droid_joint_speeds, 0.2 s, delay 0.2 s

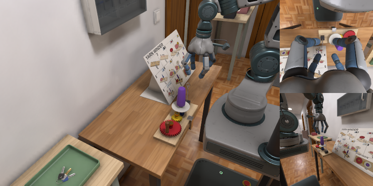R joints 97 -109 -15 128 -7 64 -26, 285 -89 1010, 3 6 -100, 72 69 7, 59, tips 0 -39 158, 40 0 157, 0 39 157, -39 0 157. Torso joints 577. Base. Camera 56 713 1500, 45 -66 -60, -85 -52 -7

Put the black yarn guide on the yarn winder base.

done
